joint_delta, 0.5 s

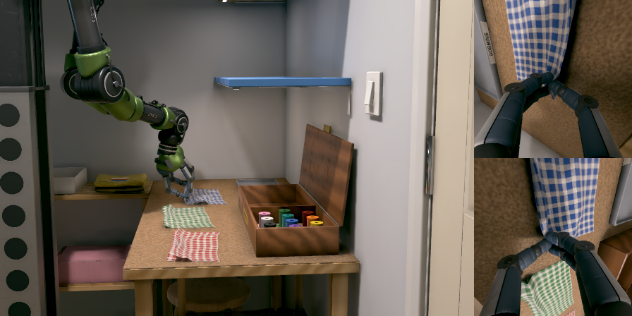R joints -55 8 67 11 -83 53, 355 113 31, 45 0 -89, 89 0 45, 0, tips 0 -11 143, 12 -2 145, -12 -1 144. L joints 19 -17 93 -4 -88 -18, 354 301 30, 45 0 -89, -89 -1 -45, 0, tips 0 1 144, 12 -8 147, -12 -10 144. Torso joints 792. Base. Camera 364 -1769 410, 8 99 -14, 100 -8 -1

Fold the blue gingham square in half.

R502479597434476513500t500519489i500483490m500486492 L498485582526513497500t500476485i500524488m500514494 B500500500
